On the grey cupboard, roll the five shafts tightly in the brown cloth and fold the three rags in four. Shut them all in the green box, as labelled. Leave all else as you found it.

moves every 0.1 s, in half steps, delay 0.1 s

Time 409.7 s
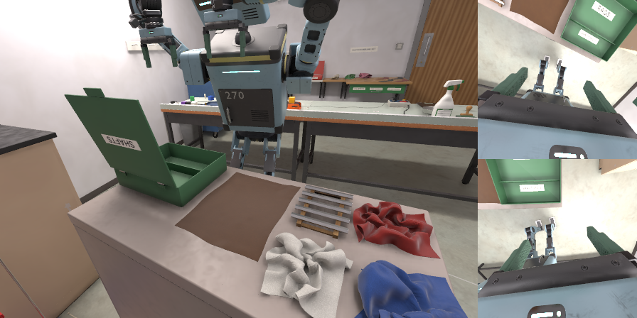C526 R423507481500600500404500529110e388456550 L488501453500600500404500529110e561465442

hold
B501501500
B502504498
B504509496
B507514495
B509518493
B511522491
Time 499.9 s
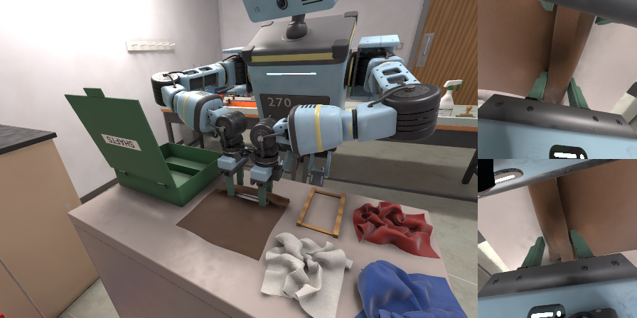C526 R492597398500600500453500412052e435523446 L515602385500600500547500588039e587530363

R501472503500500500497
R497478505496500502500
R493486512489500507497
R490492515485500509497e486484515
R490492515483500508500e485484516
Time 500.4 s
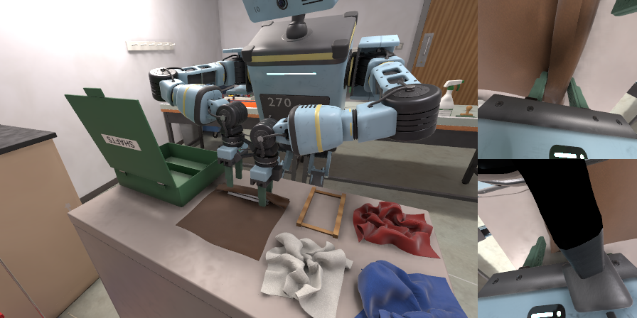C526 R491592401496600493453492412046e432519448 L515602385500600500547500588039e587530363

R490492515483500508497 L502500501
R489492517484500507500
R491496518483500508497
R493504519481500512500
R495508518480500513497 L500502500501500498497
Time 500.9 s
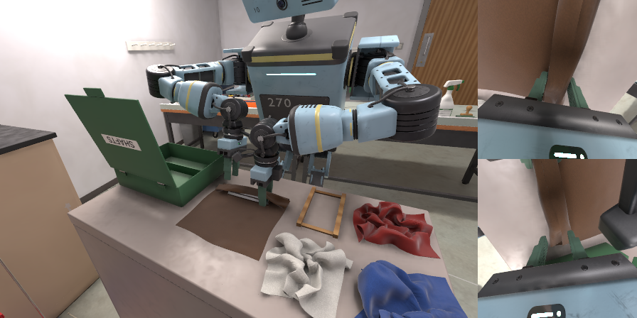C526 R488590405487596476455473415040e429518453 L516602385500600500547500588039e587530363

R495508518479500511500
R495508518479500511497
R497508519479500511500
R499504513485500509497
R498502506
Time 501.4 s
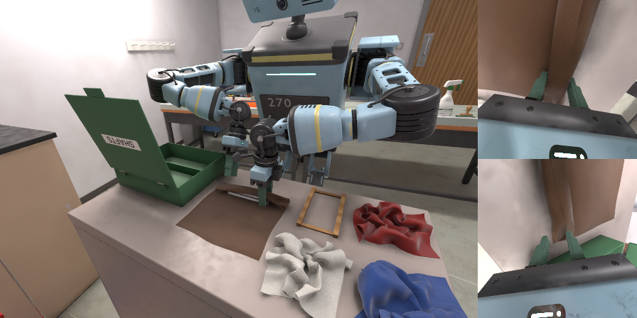C526 R487592410478588459459453422031e428522454 L515602385500600500547500588039e587530363

R500500500500500500497
hold
R500500500500500500497
hold
R500500500500500500497
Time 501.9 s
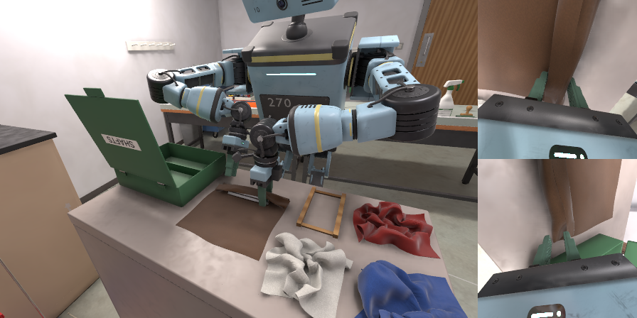C526 R487592410478588458459453422025e428522454 L515602385500600500547500588039e587530363

hold
R500500500500500500497
hold
R500500500500500500497
hold
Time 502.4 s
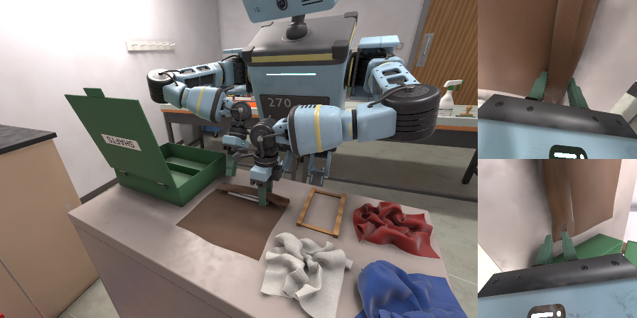C526 R487592410478588458459453422016e428522454 L515602385500600500547500588039e587530363

R500500500500500500497
hold
R500500500500500500497
hold
R500500500500500500497
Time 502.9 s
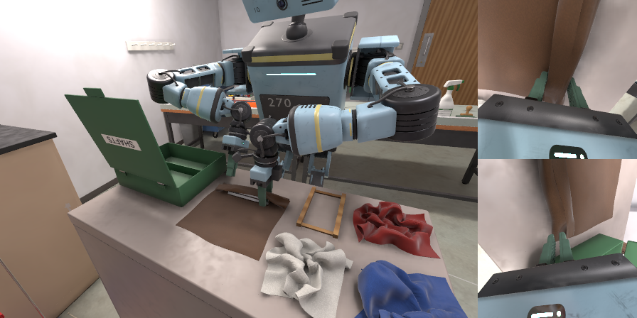C526 R487592410478588458459453422009e428522454 L515602385500600500547500588039e587530363

hold
R500502500503500499513
R501502506510500495500e499488502
R502502508518500490527 L500502500502502501497
R502502511522500488500
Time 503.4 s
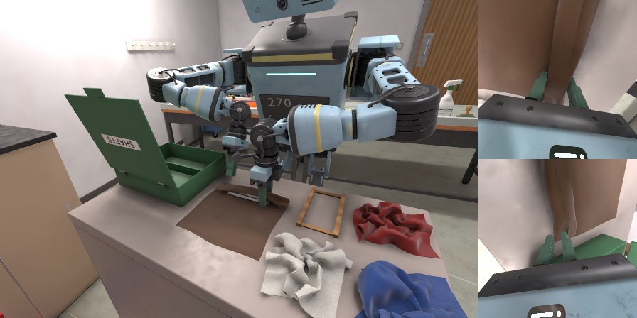C526 R487593411481592465457461419030e428520455 L515602385500600500547500588039e587530363

R504502512522502488518 L502502501500500500500
R501502513522502488500
R502504511522500488518
R502504511522500488500 L500500500
R504504512522500488518
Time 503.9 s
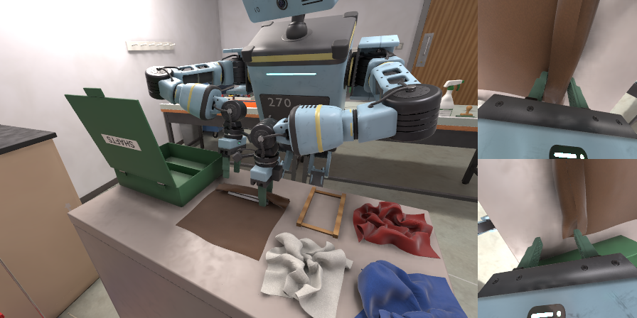C526 R488593415493599486453484413064e427519457 L516602385500600500547500588039e587530363

R501502513524500489500
R502504511521500489500
R501510506511500493500
R501516503504500498500
R499518502
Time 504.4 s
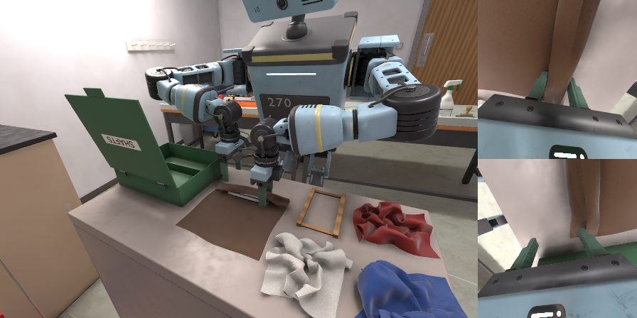C526 R489595417500600500453500412080e426520457 L515602385500600500547500588039e587530363

R500518500e503504495
R500520500 L500502500501500498497e496494500
R500518500
R498510496
R495502490
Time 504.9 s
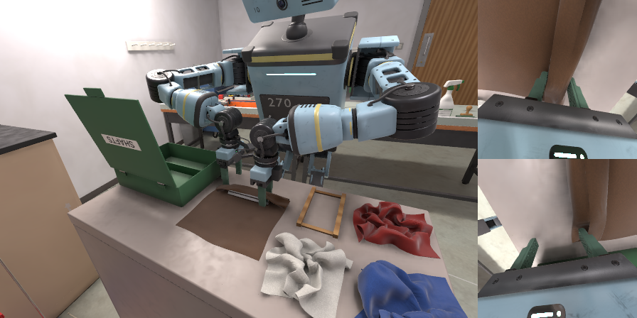C526 R489600417500600500453500412080e427522457 L515602385500600500547500588039e587530363

R493500489
R495500490
R495500490
R495500490
R495496490
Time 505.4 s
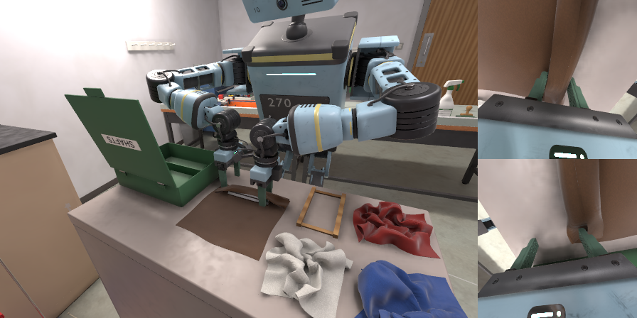C526 R487600414500600500452500412080e427522456 L515602385500600500547500588039e587529363

R495494492
R497492493
R496492495
R496494495
R497494493
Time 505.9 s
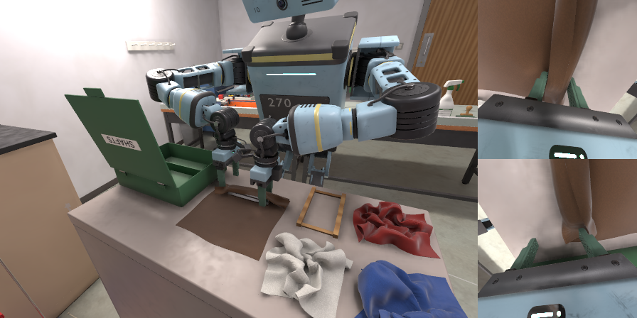C526 R486598412500600500452500412080e427521456 L515602385500600500547500588039e587529363

R497494493
R495494492
R495496492
R495496492
R496494491
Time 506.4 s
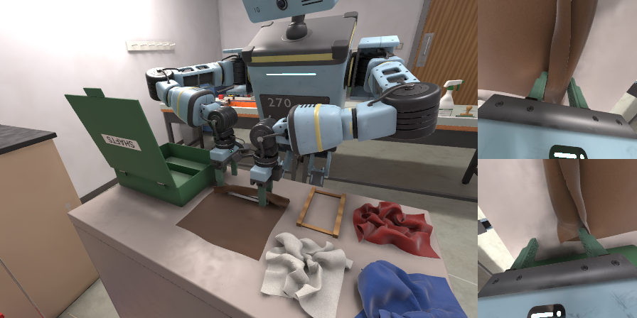C526 R485597410500600500453500412080e427520456 L515602385500600500547500588039e587529363

R496494491
hold
hold
hold
R500500496
R501500491
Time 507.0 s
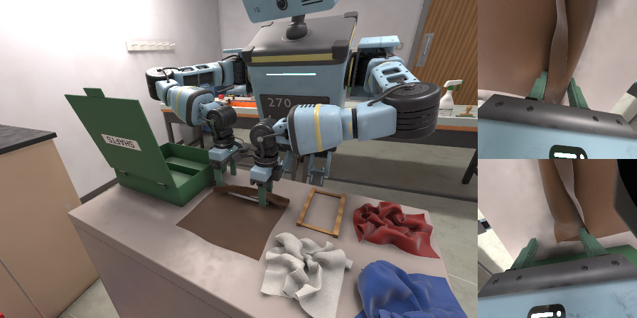C526 R484596408500600500453500412080e427520456 L515602385500600500547500588039e587529363

R502502489
R503502488
R507500488
R513500491
R514500492
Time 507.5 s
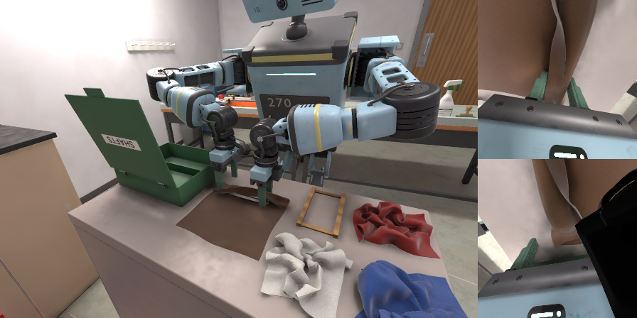C526 R486596405500600500453500412080e429520453 L515602385500600500547500588039e587529363

R515500491 L502502501500500500497
R515500491
R514500490
R515500491e512494484
R515500491
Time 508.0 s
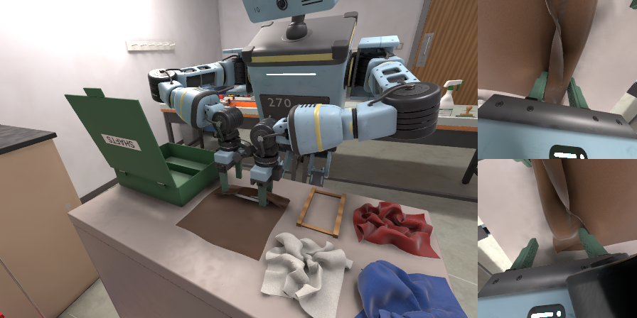C526 R490596403500600500453500412080e432520449 L516602385500600500547500588039e587529363

R514500490
R514502492
R514500492
R513500491
R506502490
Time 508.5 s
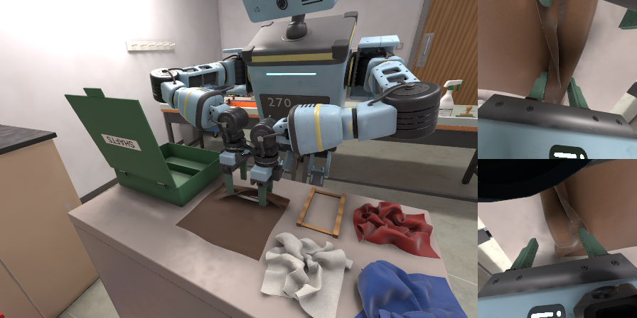C526 R494596400500600500453500412080e435521445 L516602385500600500547500588039e587529363

R495502490
R490502489
R490502489
R493506493
R494510494
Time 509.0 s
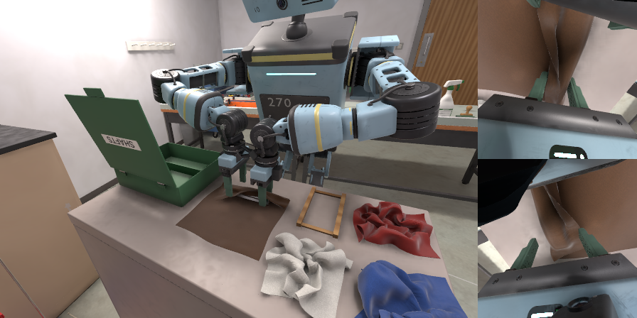C526 R492597398500600500453500412080e435521445 L516602385500600500547500588039e587529363

R495512497
R495510497
R497506498
hold
hold
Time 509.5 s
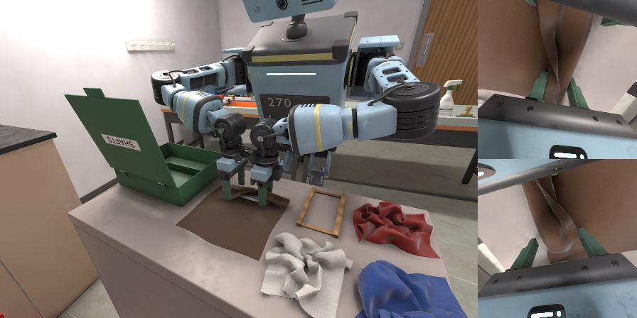C526 R491599397500600500452500412080e435522445 L516602385500600500547500588039e587529363

R499500497500500500507
R500500496500500500514
R499500494
hold
R499502497
R500506500
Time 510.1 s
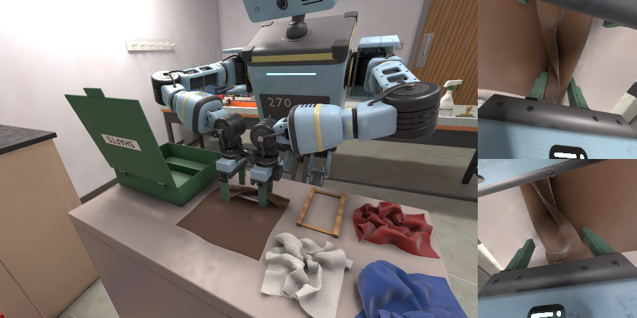C526 R491599396500600500452500412094e436523445 L516602385500600500547500588039e587529363

R500510500
R500510500
R500508500
R500508500500500500496
hold
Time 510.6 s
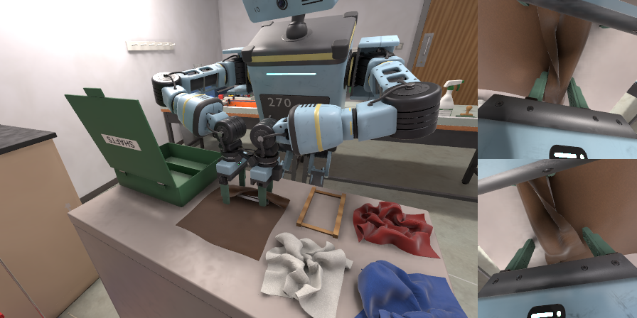C526 R491601396500600500452500412094e436524445 L516602385500600500547500588039e587529363

R501502503500500500496
R501500503500500500496
hold
R502500501500500500496
hold
